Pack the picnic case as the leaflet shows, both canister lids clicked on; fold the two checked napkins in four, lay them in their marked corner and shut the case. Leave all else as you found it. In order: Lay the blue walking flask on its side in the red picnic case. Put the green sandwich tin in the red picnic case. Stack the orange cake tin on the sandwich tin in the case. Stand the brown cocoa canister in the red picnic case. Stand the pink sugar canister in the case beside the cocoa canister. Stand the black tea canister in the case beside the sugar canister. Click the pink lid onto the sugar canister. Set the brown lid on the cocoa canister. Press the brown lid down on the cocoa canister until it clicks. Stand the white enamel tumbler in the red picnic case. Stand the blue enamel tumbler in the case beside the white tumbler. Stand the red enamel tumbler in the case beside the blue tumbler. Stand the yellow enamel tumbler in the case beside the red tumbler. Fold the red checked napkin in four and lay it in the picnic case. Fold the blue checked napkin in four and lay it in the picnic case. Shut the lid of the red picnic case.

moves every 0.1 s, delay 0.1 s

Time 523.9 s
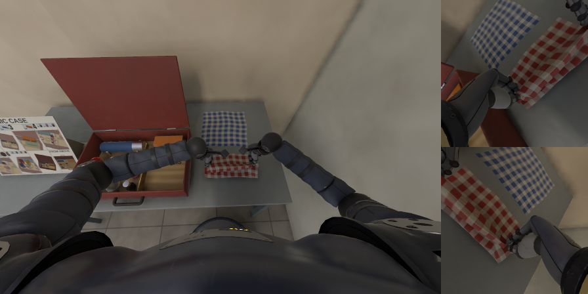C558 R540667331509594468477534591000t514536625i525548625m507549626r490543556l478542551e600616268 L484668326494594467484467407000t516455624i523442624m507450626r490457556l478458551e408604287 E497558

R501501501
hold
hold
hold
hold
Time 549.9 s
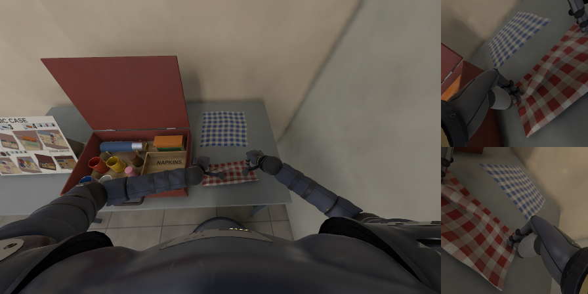C558 R538680333500600500469500595000t516545622i524546624m505549626r490543556l478542551e603618255 L482680325500600500491500400000t516458624i525450626m506454625r490457556l478458551e405612274 E497558

R500501501t502513494i497497498m500495494r500498502l500499501 L500501502t502481491i497506497m499503496r500501502l500501501
R500501502t500488501i500513501m501515499r500496505l501498505 L500500503t500507499i501485502m500483501r500502507l501503503
R500500503t499472503i500527501m501526500r500499506l501497506 L499500503t499525500i501474501m501472501r500502506l501502508
R500500504t500471503i500526501r500499505l501499506 L499500503t499529501i500476499m501475501
R500500504t500482501i499525499m500515500 L499501504t499521501i498480497m500482500r500500502
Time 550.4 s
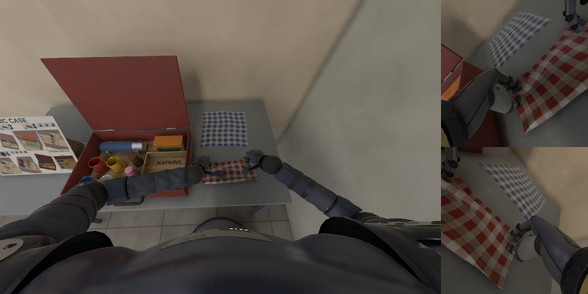C558 R538680334500600500469500595031t515523625i524568626m507571625r490541562l479539557e603618255 L482680326500600500491500400033t515477624i525428627m506429625r490459562l479461558e405612275 E497558

R500500503t500494500i498516498r500500502l500500502 L500501504t500507500i497487497m500493500r500500502l500500502
R500500503i498511498r500500502l500500502 L500500503i499498499r500500502
R500500503i500500501m500501500r500500502l500500501 L500500503i501503501r500500502
R500500502i501494502r500500502 L500500503i501505501r500500502
R500500502 L500500503
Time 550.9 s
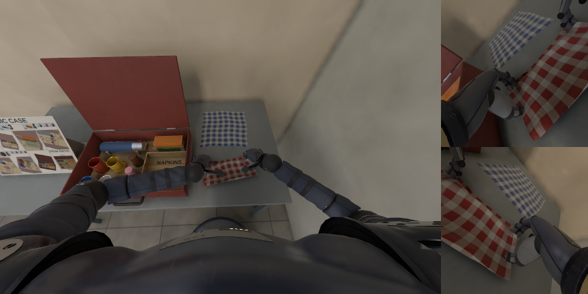C558 R538680336500600500469500595047t515517624i523581625m506577625r490540565l479539560e603618256 L482680328500600500491500400047t515484624i524421625m506423625r490460565l479461560e405612275 E497558

R500500503t500507499i500499500m500498500 L500500503
R499501503t501513498i500498499m500495499r500500498l500500498 L500501503
R499501503t501516497i500496499m500493499r500500497l501500497 L499501503
R500500503t501509499m500496500 L499501504
R500500503t500502500i500498500r500500497l501501497 L499502504
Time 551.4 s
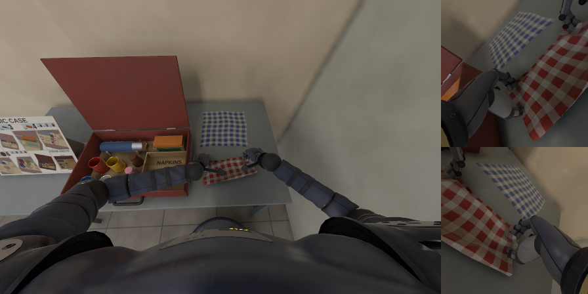C558 R538680337500600500469500595026t516532622i523575625m506571624r490540563l479539557e602618257 L481680329500600500490500400047t515484624i524422625m506423625r490460566l479461560e405612276 E497558

R500500503t499498501i500499500m500499500r500500497 L500502503t500499500
R500501503t499497501m500499500l500500498 L500501503
R500501503r500501498l500500499 L499501503i500500501
Rt500498501r500501500
Rt500498501m500500501r500500501l500500501 L500501501t500498500
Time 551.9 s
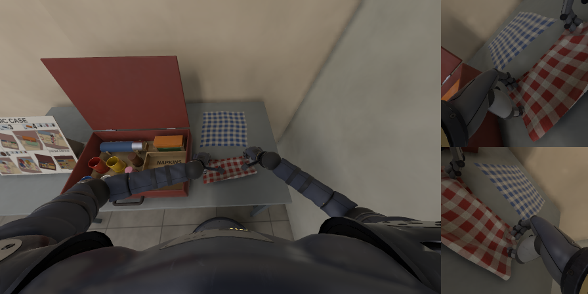C558 R538680339500600500469500595028t515529623i523574625m506570624r490541560l479540554e602618258 L481680331500600500491500400046t515484624i524423625m506423625r490460566l479461560e406611276 E497558

Ri500501501r500500502l500500502
Rr500500502
R500500500t500498500l500500502 L500501500m500500501
R500497500t500496500m500502500r499500502 L500497501m500501500
R500492499t500492500i500501500m500505500l500500502 L500492501499501500500
R500488499501497500500t500490500i500502500m500507500r500500502 L500488502500503500500
R500487498501493500500r500500502 L500487502500506500500
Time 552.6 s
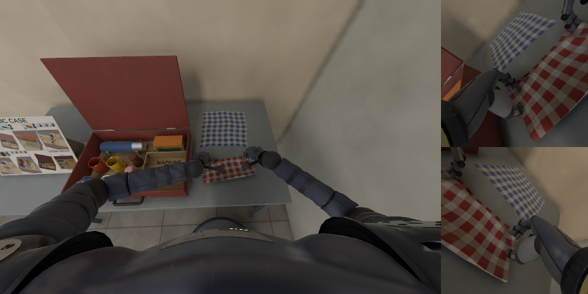C558 R538678338500600500468500595037t515523624i523575626m506573625r490541564l478540558e603617258 L481678331500600500489500401045t515483624i524423626m506424625r490460566l479461560e405610277 E497558

R500486495501490499500l500500501 L500486503500509500500t500501500m500499500
R499487492502488499500 L500487504500510500500
R497490491502487499500r500499501 L503490505500511500500
R495493490502486499500l501499501 L506492505500513500500
R493496489502485499500 L507496505500514500500
